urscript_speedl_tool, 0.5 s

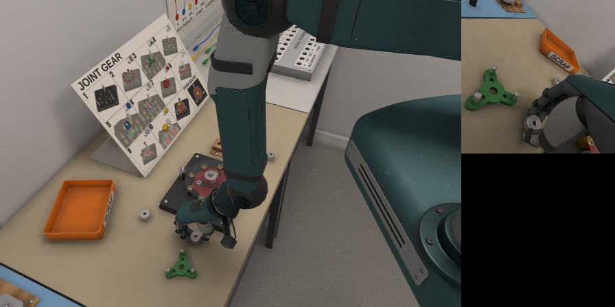R -77 716 427, 0 100 0, -95 0 32, 20, tips 15 29 124, 24 63 125, 7 65 125. Base. Camera 733, 0 72 70, 100 -1 0

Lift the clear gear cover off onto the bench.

speedl(in_tool([-0.009, -0.001, -0.067, 0.00, 0.01, 0.01]), a=5)
rq_move(139)
set_thumb([0.000, -0.027, 0.001])
set_index([0.001, 0.028, 0.000])
set_middle([0.000, 0.029, 0.000])
set_base([0.000, 0.000, 0.000])
